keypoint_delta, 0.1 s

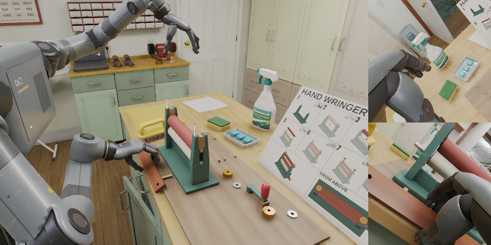R -140 479 709, 45 87 19, 80 -49 35, 40, tips 17 16 124, 26 72 125, 6 72 124, -15 73 121. L -15 135 942, 0 100 0, -98 0 -18, 96, tips 17 13 122, 29 -106 123, 6 -107 125, -18 -107 121. Base. Camera 503, -1 42 91, 100 2 0

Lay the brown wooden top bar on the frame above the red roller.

R500500500504498502497502499t500499500i499493499m500495500r500495500 L500500500 B500500500
